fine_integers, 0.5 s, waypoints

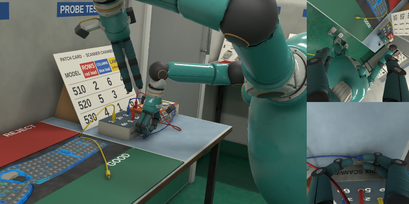R 558 -41 15, 11 0 -99, -10 99 -2, 20, tips 0 -19 130, 12 18 130, -12 18 131. L 307 421 364, 10 -56 -82, 71 -54 45, 126, tips 0 75 145, 12 -74 147, -12 -74 147. Base. Camera -291 1177 542, 55 -79 -27, -81 -58 8
55758,-4053,1501,-1578,30234,-148,1977,0,-1888,12984,1151,1781,13039,-1152,1818,13068,30726,42146,36436,23299,10271,-1852,12610,0,7514,14545,1151,-7403,14656,-1152,-7403,14656,0,0,0

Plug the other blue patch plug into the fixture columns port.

55046,-4096,297,-1582,30208,-140,2042,0,-1931,12980,1151,1814,13075,-1151,1812,13076,30731,42111,36430,23178,10259,-1901,12610,0,7514,14544,1152,-7403,14656,-1151,-7403,14656,-40,-5,0
